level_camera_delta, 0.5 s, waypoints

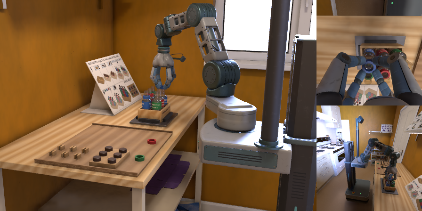R 28 367 1859, -1 100 0, -88 0 -48, 30, tips 0 -25 157, 24 0 157, 0 24 157, -25 0 157. Base. Camera 1331, 0 25 97, 100 -1 0

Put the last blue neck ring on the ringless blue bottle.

R500513500500500500485t500504498i493499497m500493497r507499497 B500500500
